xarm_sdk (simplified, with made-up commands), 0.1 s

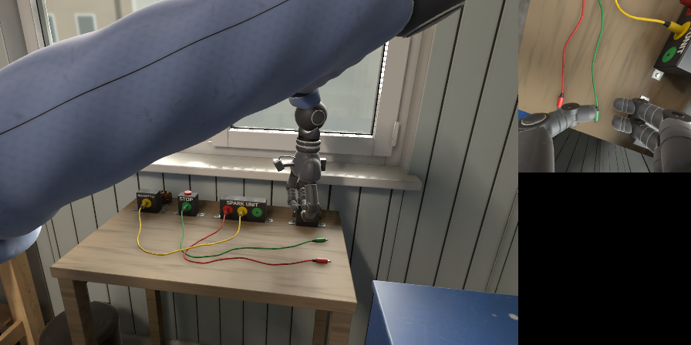R 563 -794 81, 0 1 -100, 100 4 1, 23, tips 0 -24 158, 15 22 160, -15 22 160. Base. Camera -171 -557 467, 93 -15 -34, -15 -99 2
arm.set_servo_cartesian([563.3, -793.6, 81.2, 179.7, -0.6, 92.3])
arm.set_gripper_position(128)
arm.move_thumb(0.0, -23.5, 158.5)
arm.move_index(15.2, 21.9, 159.8)
arm.move_middle(-15.2, 22.0, 160.1)
base.move(0.0, 0.0, 0.0)

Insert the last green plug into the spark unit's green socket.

arm.set_servo_cartesian([554.1, -816.4, 59.7, 180.0, -0.2, 90.5])
arm.move_index(15.2, 21.9, 159.7)
arm.move_middle(-15.2, 22.4, 160.1)
